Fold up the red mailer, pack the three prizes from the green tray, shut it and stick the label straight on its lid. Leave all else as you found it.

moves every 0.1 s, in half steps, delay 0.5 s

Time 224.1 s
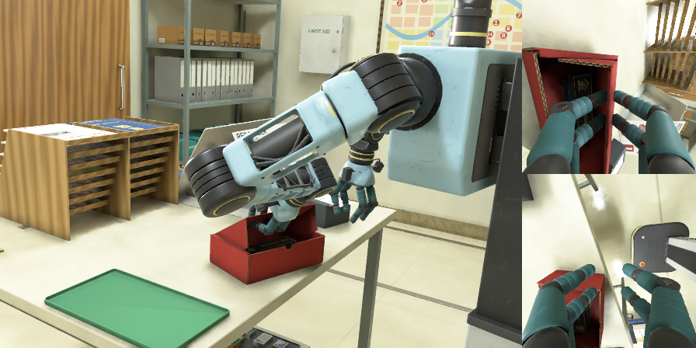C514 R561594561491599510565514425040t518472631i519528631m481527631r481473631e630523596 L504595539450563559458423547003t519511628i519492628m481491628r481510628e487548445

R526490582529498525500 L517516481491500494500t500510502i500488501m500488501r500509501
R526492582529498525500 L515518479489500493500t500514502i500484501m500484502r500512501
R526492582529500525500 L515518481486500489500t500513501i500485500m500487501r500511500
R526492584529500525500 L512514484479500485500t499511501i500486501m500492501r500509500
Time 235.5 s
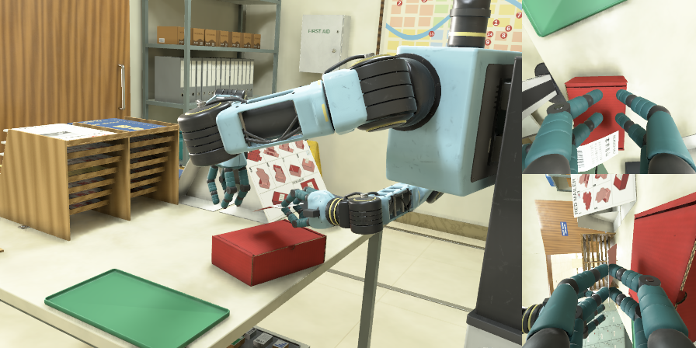C514 R523587542437518576511598486000t518494630i519505630m481505630r481494630e607570558 L484583537500600500438500578017t519517631i519484631m481483631r481517631e482532461

hold
hold
hold
R496516507
R491532514
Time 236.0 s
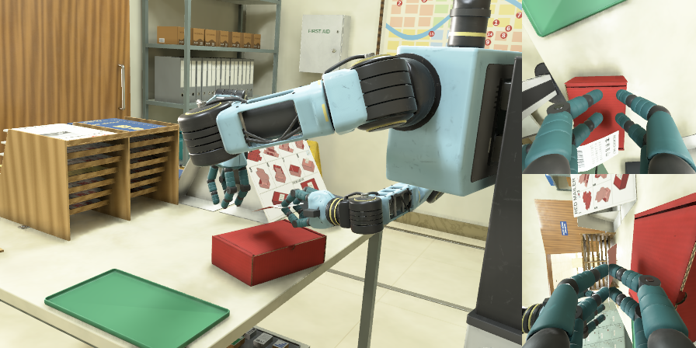C514 R523587542437518575511598486000t518494630i519505630m481505630r481494630e607570558 L484583537500600500438500578017t519517631i519484631m481483631r481517631e482532461

R487546520m500479487r500520489
R488548518498500498500 L505500503t500495500i500505500m500504500r500496500
R493546511495500495500 L526504522
R499542504492500492500 L547508544500498500500t500495500i500505500m500505500r500496500
R505534497484498488500 L566512560t500499500i500501500m500501500r500498500
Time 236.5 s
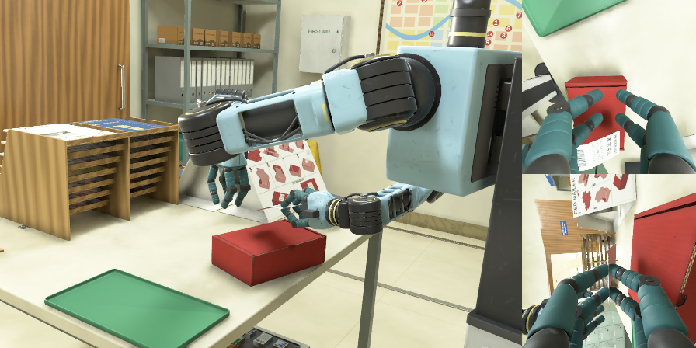C514 R522589544437517575511598486000t518494630i519505630m481505630r481494630e608570558 L484583537500600500438500578017t519517631i519484631m481483631r481517631e482532461

R508528494479498485500 L575514568500496500500t500495498i500507497m500507498r500493498
R510520492474498480500 L577514569t500499500i500501500m500502500r500498500
R508516492472500477500 L573516568t500496499i500506498m500506498r500495498
R506508493480500481500 L566520560502498500500t500493497i500511496m500510496r500490496
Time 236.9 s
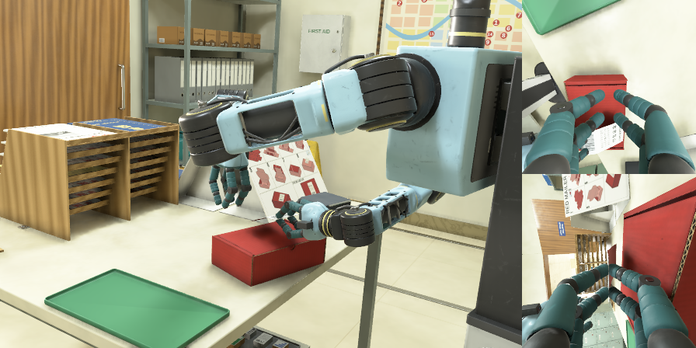C514 R520597546437520575513598485000t518494630i519505630m481505630r481494630e608571557 L487584540500600500438500578008t519512631i519488631m481487631r481514631e483533464

L556528550t500501501i500498501m500498501r500501501
R503500497 L543538537m500496502
L530546523
L518552512e517512514
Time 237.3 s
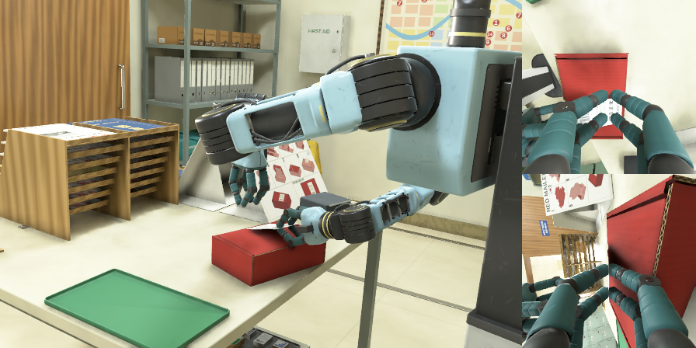C514 R521602545440536571523593472000t518494630i519505630m481505630r481494630e610571557 L499587552500600499437500577002t519510631i519491630m481491630r481510630e490535476

L510556502
L504554499
L503548497
L503538497
